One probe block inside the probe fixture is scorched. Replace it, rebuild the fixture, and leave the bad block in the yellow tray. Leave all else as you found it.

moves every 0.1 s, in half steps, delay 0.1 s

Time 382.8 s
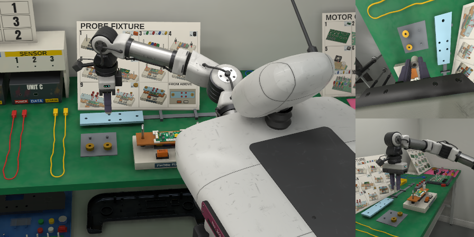C536 R454764620500600498489502599019e538721591

R440560522
R459570513
R476576504
R490568501
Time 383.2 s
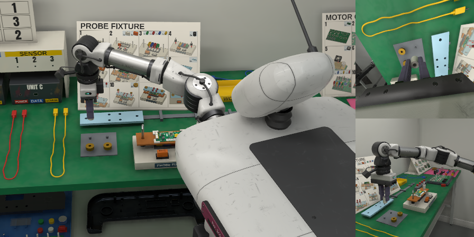C536 R441775624500600499489501599019e524728590

R497552501
R500538500
R500528500
R500520500
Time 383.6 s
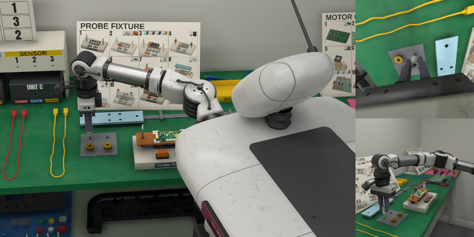C536 R440787624500600499489501599019e524734591

R500514500
R500508500
hold
hold
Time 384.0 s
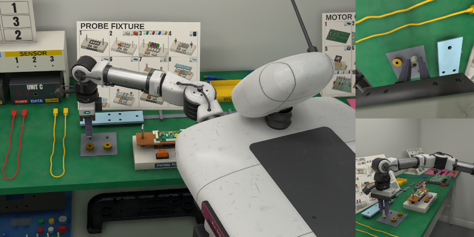C536 R440791624500600499489501599019e524735592

hold
R500500500
R502502501
R501504503
R499504502
hold
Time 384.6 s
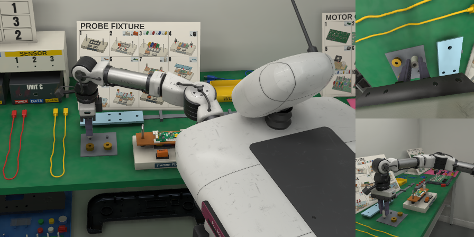C536 R440791625500600499489501599019e524736592

R500504500
R500506500
R500506500
R500506500
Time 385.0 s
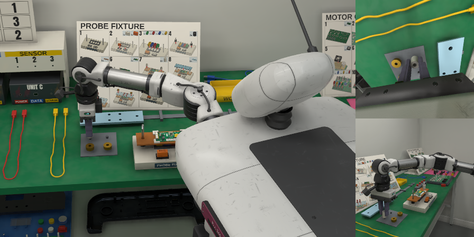C536 R440792625500600499489501599019e524736592

R500506500
R500508500
R500508500
R500506500
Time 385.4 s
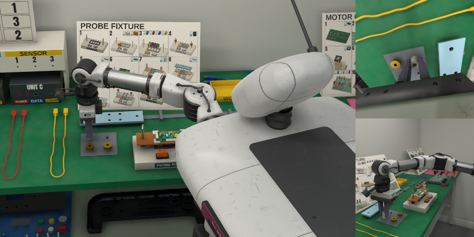C536 R440793625500600499489501599019e524737592

R500504500
R500504500
R500504500
R500504500
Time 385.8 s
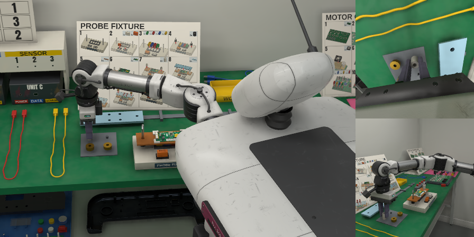C536 R440794625500600499489501599019e524737592

hold
hold
R500502500500500500515
R500502500500500500513
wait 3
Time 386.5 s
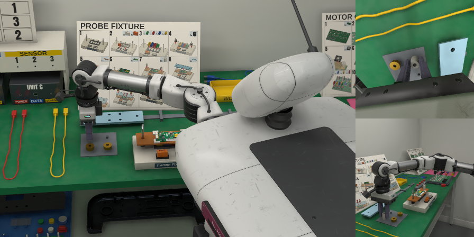C536 R440795625500600499489501599030e524737592

hold
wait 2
R500494500
R500486500
R500478500
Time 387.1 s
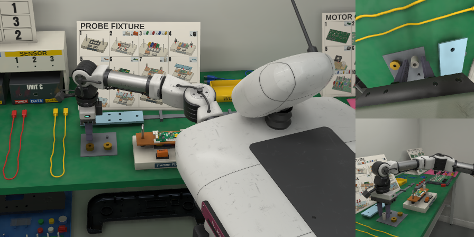C536 R440794625500600499489501599032e524737592

R500472500
R502464501
R502454501
R507442500
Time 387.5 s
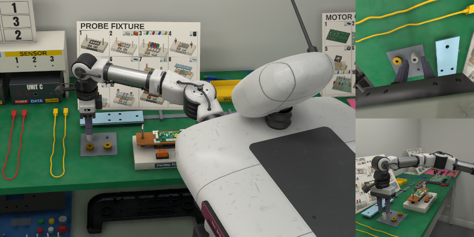C536 R440787625500600499489501599032e524734591

R513434498
R528428496
R546430493
R564446492
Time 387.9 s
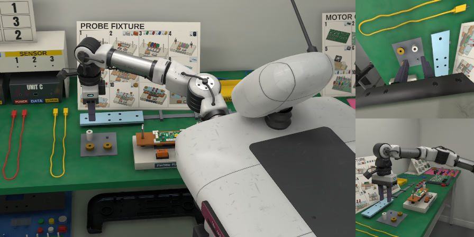C536 R444773624500600499489501599032e526728590

R576464490
R583484490
R586494489
R588500490
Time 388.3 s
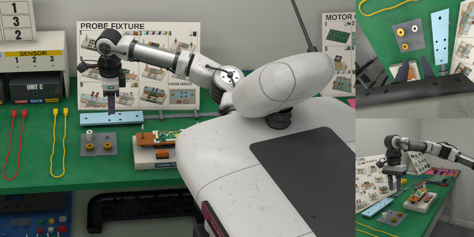C536 R461766622499600500489500599032e543722592

R587500492
R587500492
R588502490
R588500490
